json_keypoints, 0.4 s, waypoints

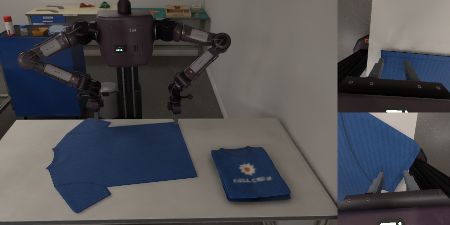R 119 -200 837, 0 -1 -100, -100 0 0, 49. L 212 253 837, -1 0 -100, 100 0 -1, 48. Base. Camera 1684 -48 1753, -85 15 -50, 17 99 1
{"right": {"points": [118.7, -198.6, 957.4, 153.2, -199.7, 837.4, 84.2, -199.6, 837.4]}, "left": {"points": [212.6, 252.3, 957.1, 246.0, 252.7, 836.8, 177.7, 252.5, 837.3]}, "base": [0.0, 0.0, 0.000]}

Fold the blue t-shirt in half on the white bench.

{"right": {"points": [118.8, -198.5, 935.9, 153.3, -199.5, 815.9, 84.3, -199.4, 815.9]}, "left": {"points": [211.8, 252.8, 935.2, 245.1, 253.1, 815.0, 176.9, 253.0, 815.4]}}
